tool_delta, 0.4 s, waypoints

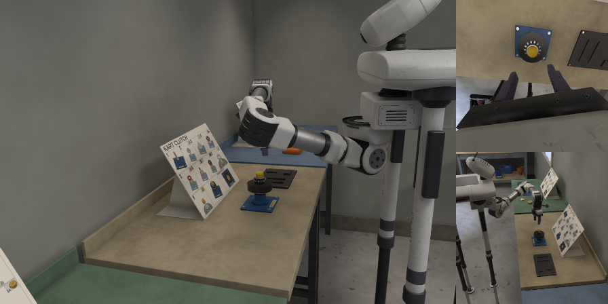R 116 366 1347, 0 100 1, -2 -1 100, 61. Base. Camera 584, -1 26 96, 100 4 0

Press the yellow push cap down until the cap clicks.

R480493488500500500520 B500500500
